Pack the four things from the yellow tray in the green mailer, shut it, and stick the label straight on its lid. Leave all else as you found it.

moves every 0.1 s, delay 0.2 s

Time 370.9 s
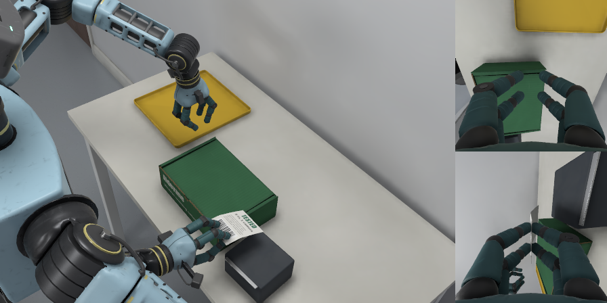C546 R497713401578523558482597485000t519494630i519506630m481506630r481494630e504680312 L482709486511599508579486559022t519519631i519481631m481481631r481518631e405626492

R489500557497498506500t500507497m500489494
R489501557499500503500
R489501557499501501500
R489501556500502501500
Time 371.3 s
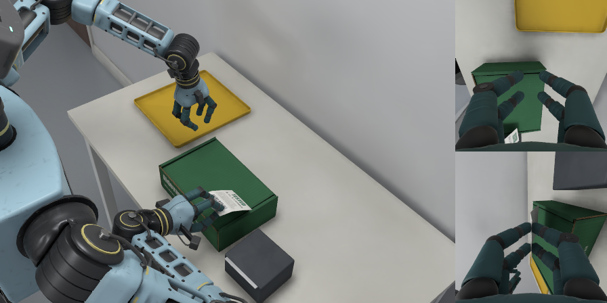C546 R493713420573536558472593477000t519494630i519506630m481505630r481494630e504686329 L482708486511599508579486559022t519519631i519481631m481481631r481518631e405626492

R489501555
R490501547500501501500
R492501537
R495500523
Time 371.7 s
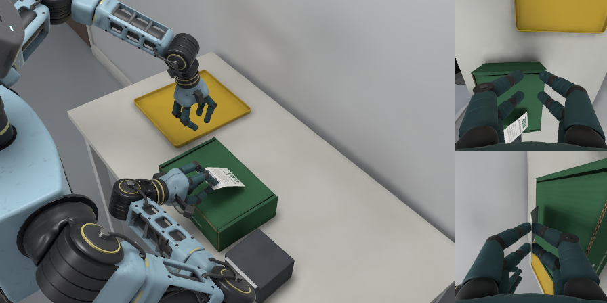C546 R490714439574537556471593477000t519494630i519506630m481506630r481494630e499691348 L481708486511599508579486559022t519519631i519481631m481481631r481518631e405626492

R498500510500500500500
hold
hold
hold
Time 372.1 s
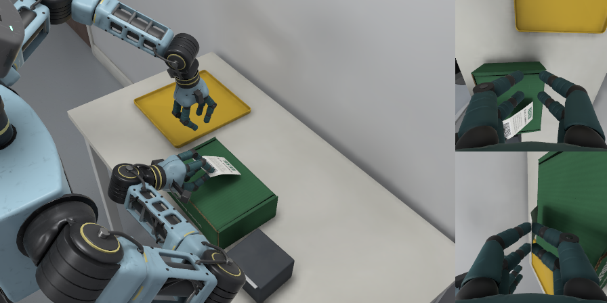C546 R488714447574538556470593477000t519494630i519506630m481506630r481494630e495692356 L481709486511599508579486559022t519519631i519481631m481481631r481518631e405626492

hold
hold
hold
R501499498 L500499498
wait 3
